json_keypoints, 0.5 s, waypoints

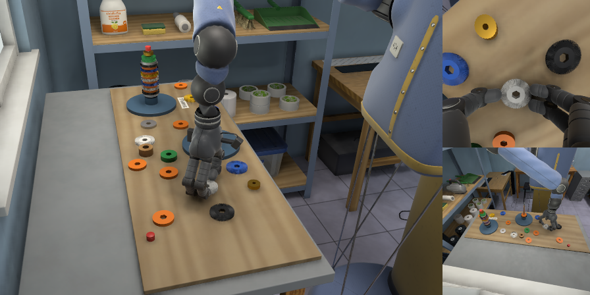R 647 77 19, 1 1 -100, 47 88 1, 47, tips 0 -37 162, 15 32 160, -15 33 160. Base. Camera 732 974 668, -11 -85 -51, -99 12 2
{"arm": {"points": [646.0, 76.1, 138.9, 630.9, 47.2, 18.7, 662.6, 106.5, 19.2], "thumb": [0.0, -37.3, 161.7], "index": [15.2, 32.3, 160.2], "middle": [-15.2, 32.6, 160.1]}, "base": [0.0, 0.0, 0.000]}

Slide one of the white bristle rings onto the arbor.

{"arm": {"points": [645.1, 67.8, 188.3, 634.6, 45.6, 68.1, 656.6, 91.9, 68.6], "thumb": [0.0, -29.7, 158.1], "index": [15.2, 25.7, 158.3], "middle": [-15.2, 25.9, 158.2]}}
